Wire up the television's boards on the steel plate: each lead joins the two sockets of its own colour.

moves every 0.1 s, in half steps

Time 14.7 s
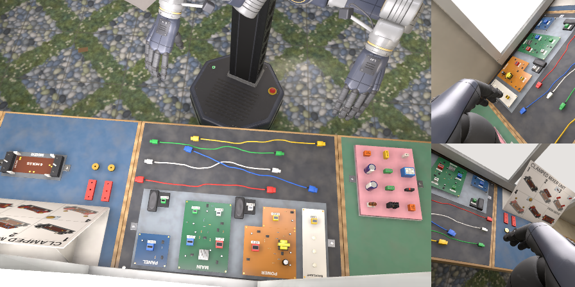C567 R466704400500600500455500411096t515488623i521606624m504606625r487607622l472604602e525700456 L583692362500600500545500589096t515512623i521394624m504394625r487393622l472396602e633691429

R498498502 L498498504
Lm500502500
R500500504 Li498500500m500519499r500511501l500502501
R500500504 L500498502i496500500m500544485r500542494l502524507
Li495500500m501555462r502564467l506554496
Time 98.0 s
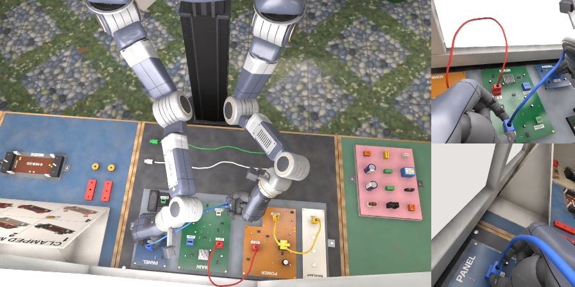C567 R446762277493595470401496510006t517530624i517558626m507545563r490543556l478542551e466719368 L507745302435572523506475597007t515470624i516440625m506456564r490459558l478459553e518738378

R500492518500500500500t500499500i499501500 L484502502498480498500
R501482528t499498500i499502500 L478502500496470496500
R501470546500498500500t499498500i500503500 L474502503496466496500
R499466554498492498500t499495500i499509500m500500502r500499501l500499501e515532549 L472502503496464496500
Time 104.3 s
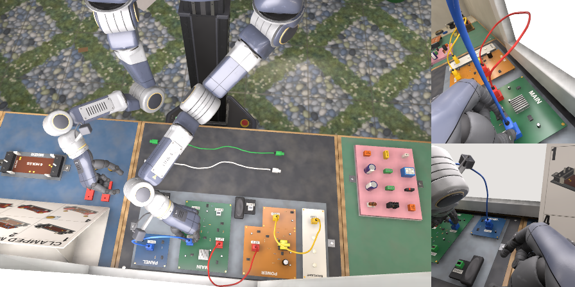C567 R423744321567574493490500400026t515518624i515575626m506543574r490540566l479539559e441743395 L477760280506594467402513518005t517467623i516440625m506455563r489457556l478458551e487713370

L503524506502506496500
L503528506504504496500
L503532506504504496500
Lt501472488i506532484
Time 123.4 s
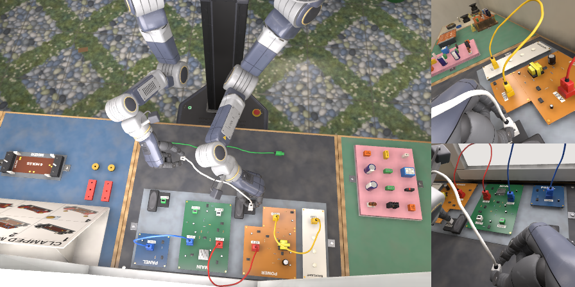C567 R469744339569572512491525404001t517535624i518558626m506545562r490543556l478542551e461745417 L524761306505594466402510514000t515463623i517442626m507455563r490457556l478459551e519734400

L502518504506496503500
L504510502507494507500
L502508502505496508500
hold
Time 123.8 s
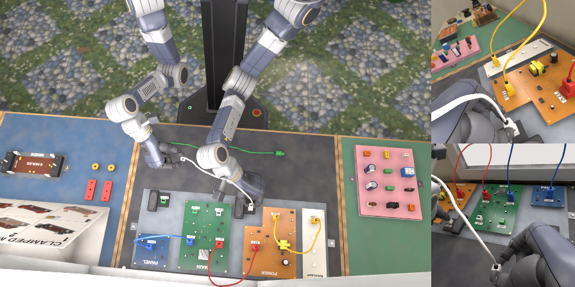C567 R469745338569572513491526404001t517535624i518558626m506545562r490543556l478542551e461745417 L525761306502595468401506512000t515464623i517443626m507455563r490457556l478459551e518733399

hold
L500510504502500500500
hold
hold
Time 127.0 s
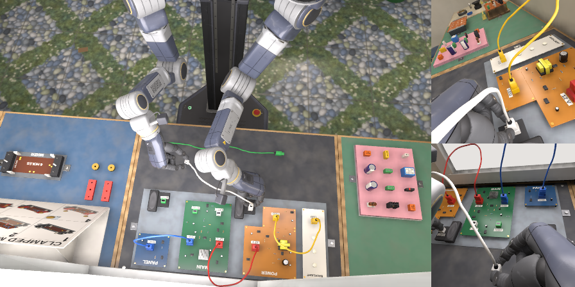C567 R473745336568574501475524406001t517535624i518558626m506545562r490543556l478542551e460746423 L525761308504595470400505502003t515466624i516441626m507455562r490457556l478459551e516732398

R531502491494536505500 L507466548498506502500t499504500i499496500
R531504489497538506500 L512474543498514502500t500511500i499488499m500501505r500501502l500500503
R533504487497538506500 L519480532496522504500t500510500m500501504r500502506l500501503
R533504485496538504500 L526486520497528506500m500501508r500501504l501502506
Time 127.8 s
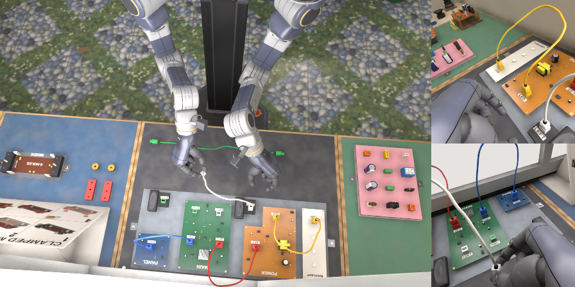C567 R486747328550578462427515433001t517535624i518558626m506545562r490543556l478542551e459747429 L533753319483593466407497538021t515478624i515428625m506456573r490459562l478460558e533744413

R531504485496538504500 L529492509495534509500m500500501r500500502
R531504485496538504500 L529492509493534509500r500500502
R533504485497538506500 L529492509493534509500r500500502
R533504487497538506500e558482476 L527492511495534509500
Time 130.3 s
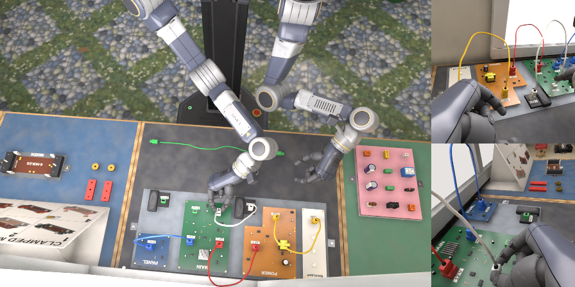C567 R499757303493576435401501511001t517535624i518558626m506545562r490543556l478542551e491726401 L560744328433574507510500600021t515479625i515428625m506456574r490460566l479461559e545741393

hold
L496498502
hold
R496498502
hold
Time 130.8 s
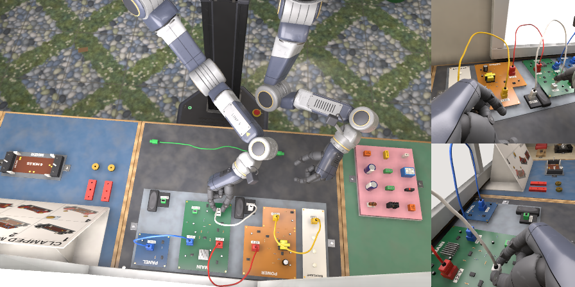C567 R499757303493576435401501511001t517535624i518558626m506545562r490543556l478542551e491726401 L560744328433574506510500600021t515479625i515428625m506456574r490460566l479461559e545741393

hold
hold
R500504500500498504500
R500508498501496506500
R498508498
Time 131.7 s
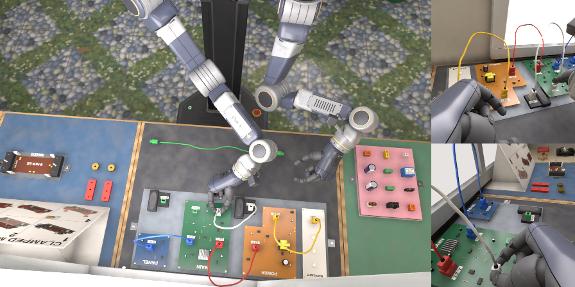C567 R499760303492577437400497509001t518535624i518558626m506545562r490543556l478542551e491726400 L560744328433574506510500600021t515479625i515428625m506456574r490460566l479461559e545741393

R498504496530500497500
R498504496536502496500
R498506498536502496500t500515495
R498506500536500496500
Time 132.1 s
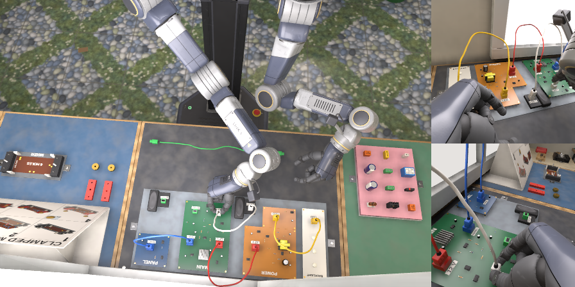C567 R499760302493589456401497510001t519535624i518558626m506545562r490543556l478542551e494717391 L560744328433574506510500600021t515479625i515428625m506456574r490460566l479461559e545741393

R496508500532500497500
R498508502520500498500
hold
hold
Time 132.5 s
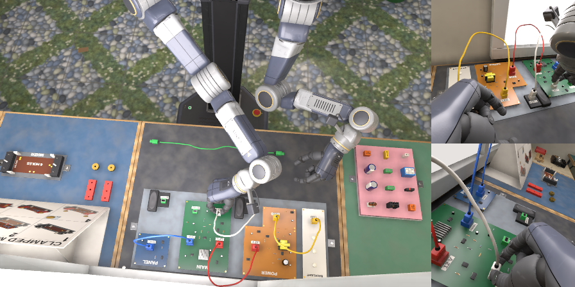C567 R499760302494595469400497509001t519535624i518558626m506545562r490543556l478542551e494710385 L560744328433574506510500600021t515479625i515428625m506456574r490460566l479461559e545741393

hold
R499510510504492502500t500519493i502479491m500500501
R499510512504484504500t501528488i504470485r500500501
R499514510503488506500t501531486i505468483
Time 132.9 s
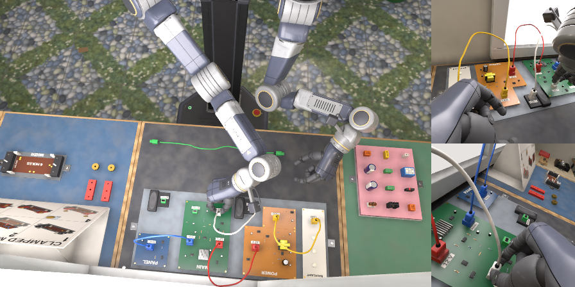C567 R499760302495595469400496504000t519536624i517557626m506545563r490543556l478542551e494713388 L560744328433574506510500600021t515479625i515428625m506456574r490460566l479461559e545741393

R499518508503492506500
R501522508502494504500r500500499
R501528508502496504500
R499532508504496504500
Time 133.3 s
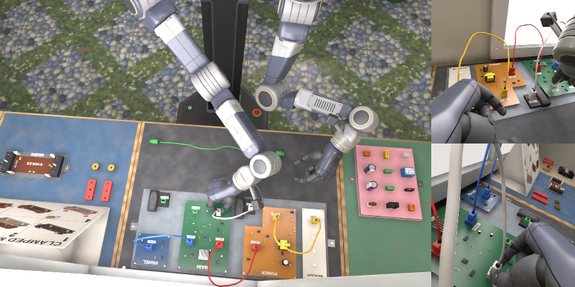C567 R499761303492594468400492499000t519537624i516558626m506545563r490543556l478542551e494714388 L560744328433574506510500600021t515479625i515428625m506456574r490460566l479461559e545741393

R499532506504496502500t500530485m500500499
hold
hold
R497512506506504495500
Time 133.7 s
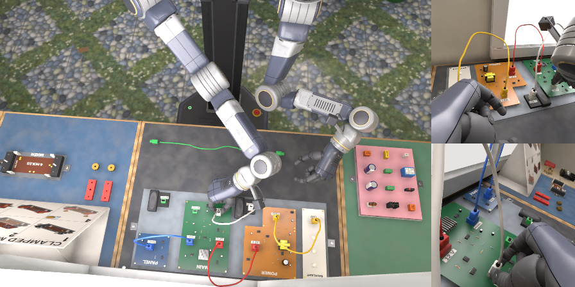C567 R499762302492594467400490498000t519537624i516558626m506545562r490543556l478542551e494714389 L560744328433574506510500600021t515479625i515428625m506456574r490460566l479461559e545741393

R495502509505508491500
R497502508
hold
hold
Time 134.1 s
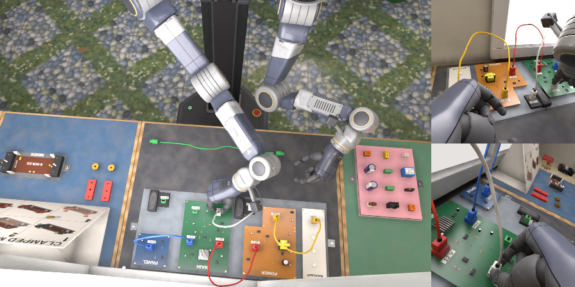C567 R499761302494595469400494501000t519536624i516557626m506545562r490543556l478542551e494714388 L560744327433574507510500600021t515479625i515428625m506456574r490460566l479461559e545741393

hold
hold
hold
R497502506t500524490i504475489 L497498506499500494500t500502500i500498500
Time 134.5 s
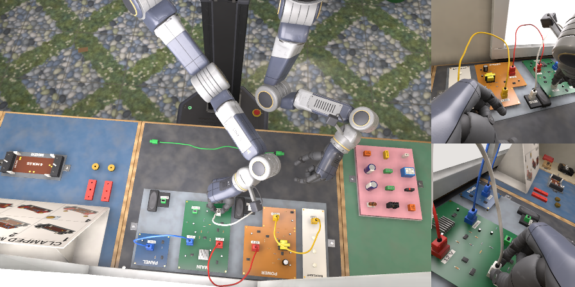C567 R499761302494595469400494501000t519536624i516557626m506545562r490543556l478542551e494714388 L560744328434575506510500600022t515479625i515428625m506456574r490460566l479461559e545741393

R497500508t500508497i502491497 L493498509499500488500
R498492518t500499500i499501500 L489500513498500480500
R497484530t499498500i498502500 L488502519497500472500
R495472547502498500500t499498500i499503500 L486500523495500468500
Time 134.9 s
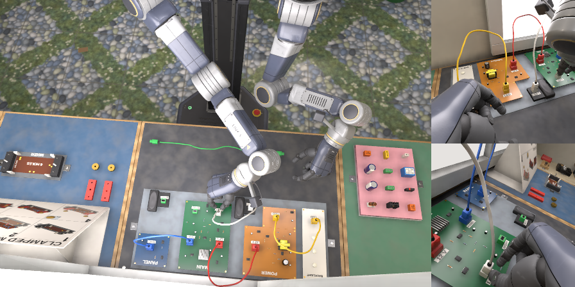C567 R499759307494595470400494501002t519535624i516559626m506545562r490543556l478542551e494717391 L558745330448585505510500600024t515480625i515426625m506456574r490460566l479461559e544743398

R492466557504494502500t499494500i499506500m500500502r500499501l500499501e505534548 L486502525497500466500
R483474554509488507500t497486500i499514499r500499502l500500503 L486504523496500464500
R473484547513484513500t497487500m500500505r500498506l500499504 L484504520496500464500
R464492542518478514500t497491500m500497506r500499504l501498506 L484504520496500464500
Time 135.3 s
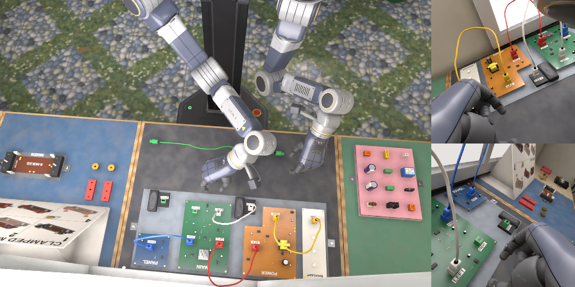C567 R494754318491597477401488490021t517522624i515572625m506544566r490541560l478541554e493725401 L556746335473596503510500600024t515480625i515426625m506456574r490460566l479461559e545746409

R460496538520474516500m500498508r500497504 L484504522496502464500
R460496538520474518500m500500506r500498503l500499502 L484504524497502466500
R462496540520474518500m500501504r500499503l500500502 L484504524497500466500
R462498538522474516500r500500502 L484504524494500464500
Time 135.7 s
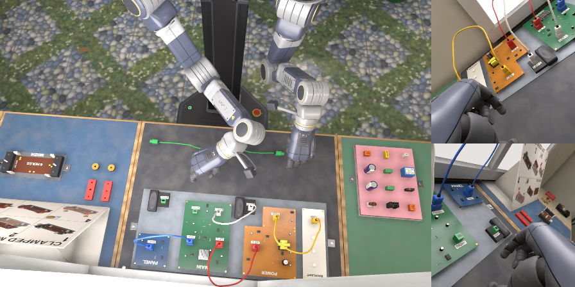C567 R486753327482598489408479467024t515520624i515574625m506543573r490539564l478540558e487733408 L554748340500600500510500599024t515480625i515426625m506456574r490460566l479461559e550747421

R460498538522474516500r500500502 L484506524494500464500
R460498538520474516500r500501502 L484506524496500464500
R462498538520474518500l501499501 L484506522497500466500
R462498538520474518500 L486506521497500466500
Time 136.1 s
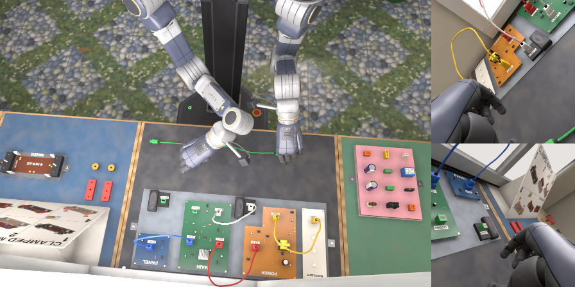C567 R476753335470595500420475446024t515520624i515574625m506543573r490540566l479539559e479739414 L552749344526596496511501599024t515480625i515426625m506456574r490460566l479461559e557747430

R462498540520474516500 L486508523496500464500
R462500540522472516500 L486508523496500464500
R460500538522472518500 L486510521496500464500
R460498538520474518500 L486518521496500464500
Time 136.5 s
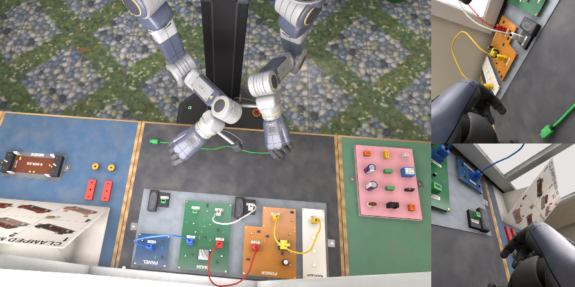C567 R467753344457590507437476426024t515520624i515574625m506543573r490540566l479539560e470744421 L550751349551585494511501599024t515480625i515426625m506456574r490460566l479461559e564746432

R462498540520474516500 L488528521498500464500
R462498540520474516500 L490540517497500466500
R462500540520474516500 L491550515497500470500
R462500540520474516500 L493542511498502478500
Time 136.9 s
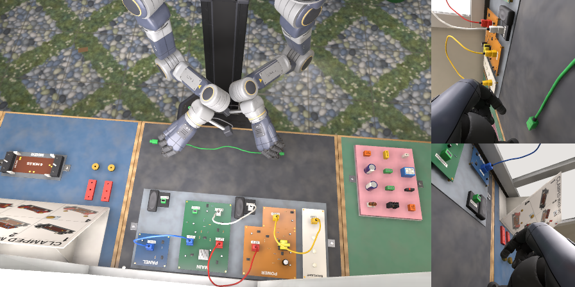C567 R458752353445583510456482412024t515520624i515574625m506543573r490540566l479539560e459747428 L549760352571570492511500599024t515480625i515426625m506456574r490460566l479461559e569745433

R462500540522474518500 L497528506499502486500
R464508538522474518500 L498516504499500494500
R467520535520474516500 L498504504500500498500
R471534533518476514500
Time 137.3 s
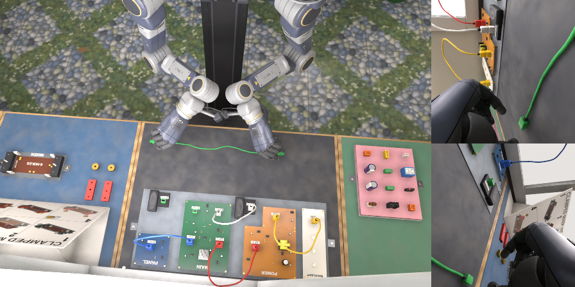C567 R450755361432573510477492403024t515520624i515574625m506543573r490540566l479539560e447747437 L548762353574567491512500599024t515480625i515426625m506456574r490460566l479461559e571745433

R475544527518478514500
R482540520513484511500 L500500500
R489528513509488507500
R497514506
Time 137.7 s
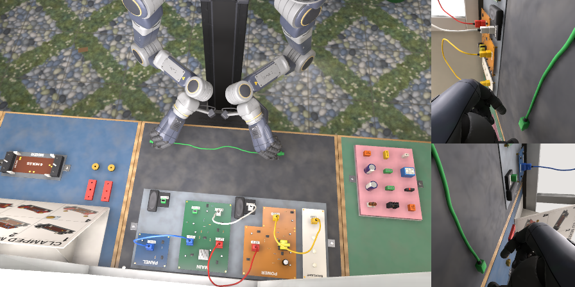C567 R446762364426567508489500401024t515520624i515574625m506543573r490540566l479539560e437745443 L548762352574567491512500599024t515480625i515426625m506456574r490460566l479461559e570745433

hold
R500498502
hold
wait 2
L502500502
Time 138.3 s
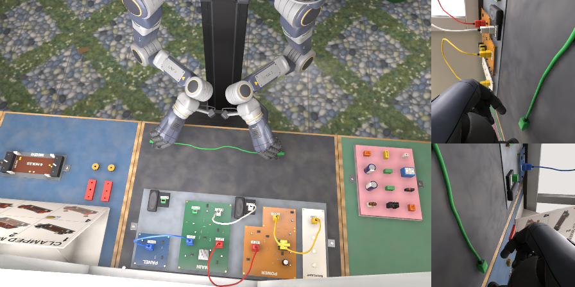C567 R446763364426567508489500401024t515520624i515574625m506543573r490540566l479539560e437745443 L548762352574567491512500599024t515480625i515426625m506456574r490460566l479461559e570745433

hold
hold
hold
R500510502t499505500i500496500 L500510502t500494500i500504500
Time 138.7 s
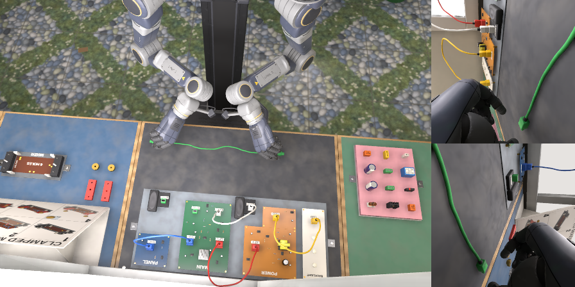C567 R446763364426567508489499401024t515520624i515574625m506543573r490540566l479539560e437745443 L549763352574567491512500599024t515480625i515426625m506456574r490460566l479461559e571745433

R502520502502500500500 L500520502e508500495
R502524502t500504500 L500522502500498500500t500494500i500504500e508500495
R502522500t500504500i500497500 L500522502t500495500i500504500
R500516500i500497500 L500516500t500495500i500504500
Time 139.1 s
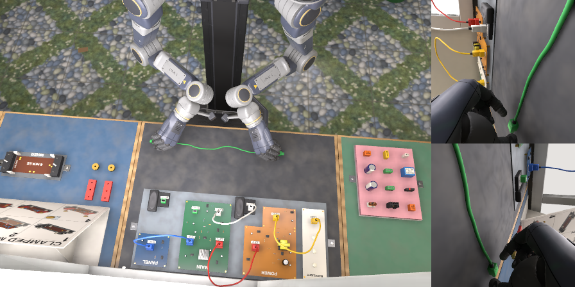C567 R447768364426567509489501401016t515525624i515569625m506543573r490540566l479539560e437745443 L549768352574567492511500599014t515473625i516431625m506456574r490460566l479461559e572744433

R500512502t500503500i500497500 L500512502t500495500i500504500
R500508502t500504500i500497500 L500508502t500495500i500504500
R500504502i500497500 L500504502t500495500i500504500
Rt500504500i500497500 L500502502t500495500i500504500
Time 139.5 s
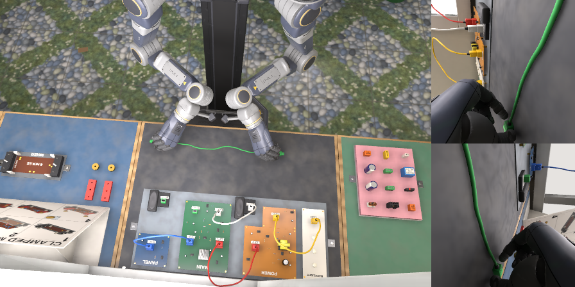C567 R446770364426567509489501401010t515529624i515566625m506543573r490540566l479539560e436745444 L549769352574567492511500599006t515467625i516436625m506456574r490460566l479461559e572744433

R500500502t500504500i500497500 Lt500495500i500504500
Ri500496500 Lt500494500i500505500
Rt500504500 Lt500494500i500505500
Rt500504500i500496500 Lt500499500
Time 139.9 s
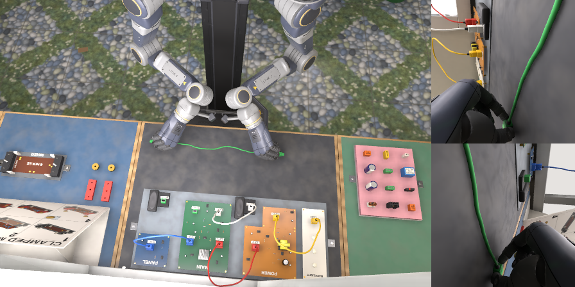C567 R446770364426567509489501401004t515534624i515562625m506543573r490540566l479539560e436745444 L549770352574567492511500599001t515463626i515438626m506456574r490460566l479461559e572744433

Ri500496500m500500501 Lt501493497i501507498
Rt500504500i500496500 Lt502488495i502511496m500500497r500500497l500500497
R500498502t500502499i500498499 L502498502t501491497i501508497l501500497
R500492502t501508497i501493497m500500498r500500499l500501498 L502492502m500500497r500500497
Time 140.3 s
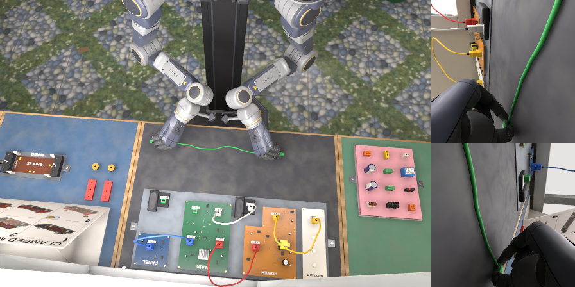C567 R446769364426567509489501401002t515535624i515561625m506543574r490540566l479539560e436745444 L549769352574567492511500599000t515462624i515439626m506456571r490460563l479461557e572744433

R500484502t501513495i502488495m500500497r500500497l500500497 L500484502t501493498m500500497r500500497l501499498
R500476502t501515495i502486495 L500476502i501507498m500500497l500500498
R500472502m500500497r500500497l501500497 L500470502
R500480502m500500497r500500497 L500480502m500500497r500499497l500500498
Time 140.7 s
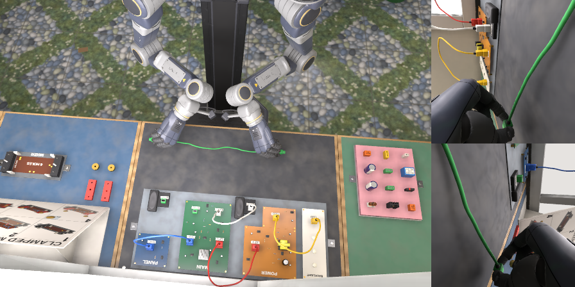C567 R447764364426567509489500401000t515537624i516560625m506543571r490540562l479539556e437745443 L549764352574567492511500599000t515463625i515439625m506456568r490460561l479460555e572745433

Rm500500497l501501498
Rm500500497r500500497l500500498
Lm500500498r499499499l500499499
Rm500500497r500500497l500500498
hold
Rt502513495m500500497r499501498l500501498
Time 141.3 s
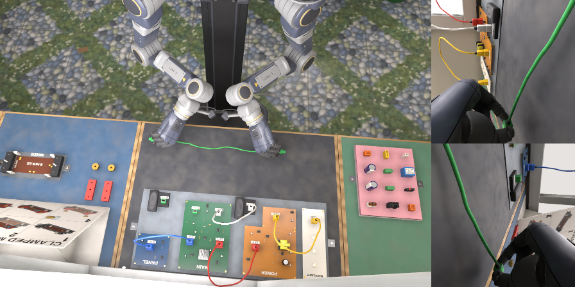C567 R447764364426567509489500401000t515537624i516560625m507544566r491540558l479540553e437745443 L549764352574567492511500599000t515463625i515439625m506456565r490459558l478459553e571745433

hold
hold
R502486498496502498500m500501498r500501499l500501499 L498484500500500504500
R501472494491506495500 L494468497503500510500
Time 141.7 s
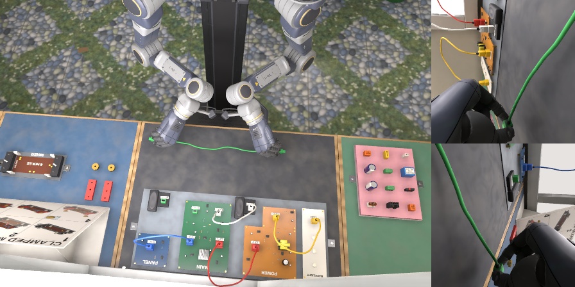C567 R447762364427568508488499401000t515537624i516560625m507544563r490541557l478541551e438746443 L548762352572569492511500599000t515463625i515439625m506456565r490459558l478459553e571745433

R501462488487512489500 L489456493504498518500
R502460484482516486500r500502499l500501500 L485454491504496524500
R504470480478518484500 L481466490507494529500
R504482480478520482500 L479478488509494533500
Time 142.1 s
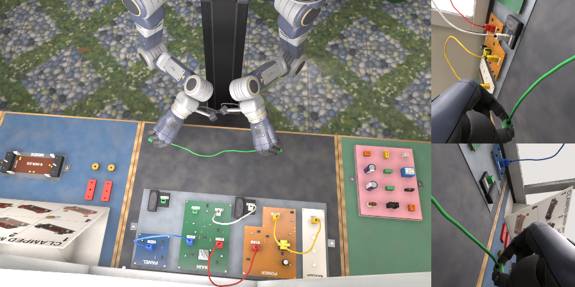C567 R448756359436577507474487404000t515537624i516560625m507545563r490543556l478542551e443747440 L544755350558582498508497600000t515463625i515439625m506456565r490459558l478459553e563746429

R506488479478520482500 L479482486508496535500
R506492479476520482500 L479486486508496535500
R506492479476520482500 L479488486508496535500
R504492480476520482500 L476488484508494535500
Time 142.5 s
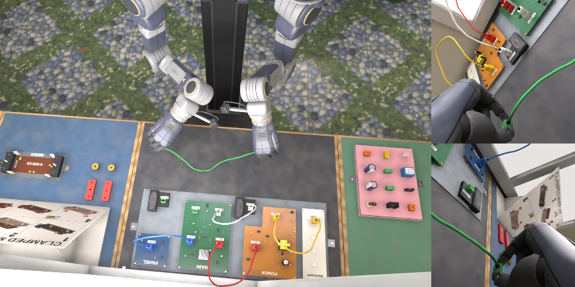C567 R450754354449586501457476413000t515537624i516560625m507545563r490543556l478542551e447747437 L538752347533594505506492600000t515463625i515439625m506456565r490459558l478459553e555747424

R504492480476520482500 L479488486508494535500
R506494479478520482500 L479488486508496535500
R506494481478520482500 L479488486508496535500
R506492481476520482500 L479490486508494535500
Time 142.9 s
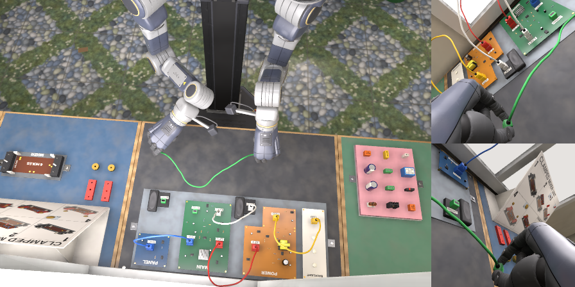C567 R451753349461592493440469426000t515537624i516560625m507545563r490543556l478542551e451747434 L532750343506599512505488599000t515463625i515439625m506456565r490459558l478459553e548747419

R506492481476520482500 L479490486508494535500
R504494481478520482500 L479490486508494535500
R504494480478520482500 L479490486509496533500
R506494479476520482500 L479492486509496533500
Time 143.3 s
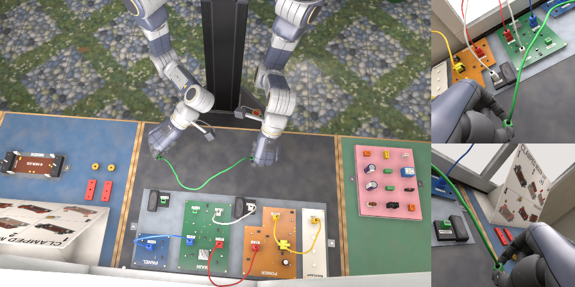C567 R453752344472594482425466442000t515537624i516560625m507545563r490543556l478542551e454747432 L526748340479596519505482598000t515463625i515439625m506456565r490459558l478459553e543746413

R506494481476520482500 L479492486508494535500
R506496483478520482500e519498492 L479492486508494535500e483496488
R506494481478520482500 L477492486508494535500t499493498r500499499
R506494481476520482500 L477492488508496535500
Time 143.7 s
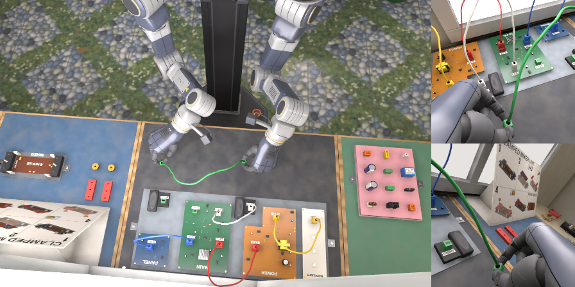C567 R454751338481593469413469461000t515537624i516560625m507545563r490543556l478542551e458747429 L520746337453585523507478597000t515463625i515439625m506456565r490458558l478459553e540745410

R504496481476520482500 L481494488507496533500
R506496481476520482500 L481494488507496529500
R506494481478520482500 L485494491504496524500
R506494481478520482500 L490496497504496516500t501492498
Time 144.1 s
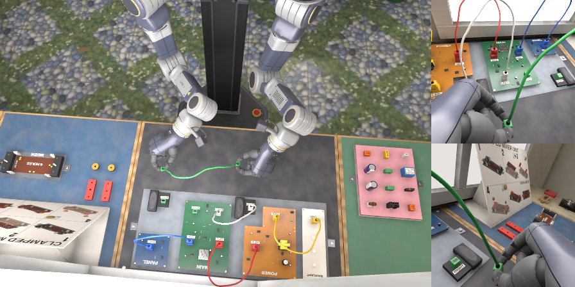C567 R456750333488589455405477480000t515537624i516560625m507545563r490543556l478542551e460746427 L516744334436573525509475596000t514463625i515439625m506456565r490458557l478459552e539745409

R506498477476520482500
R503504474476520482500
R500512462478520482500
R497520452478518482500
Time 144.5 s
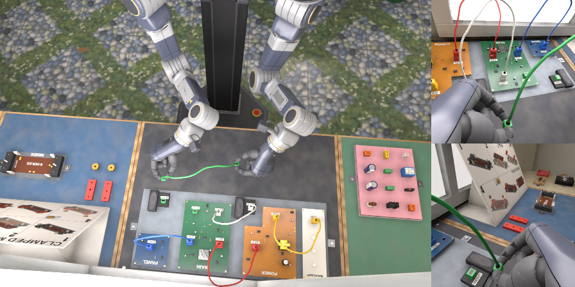C567 R457752325491581442401488499000t515537624i516560625m507545563r490543556l478542551e464745424 L515744334435572525509474596000t514463625i515439626m506456565r490458557l478459552e540745409

R495526448478518482500
R493526448480516484500
R494520460485512489500
R496514476491508493500 Lt502493498
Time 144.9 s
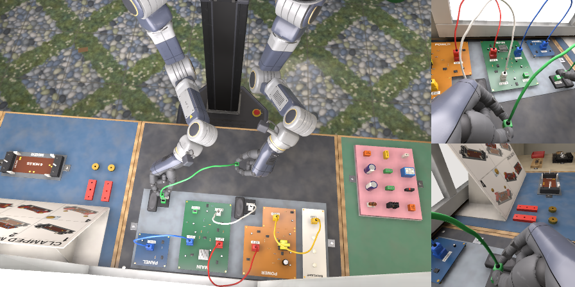C567 R456757314492574433401499510000t515537624i516560625m507545563r490543556l478542551e468744419 L515744334435572525509474596000t514463625i515439626m506456565r490458557l478459552e540745410

R499506490496504496500
hold
hold
hold
R500502500502500500500
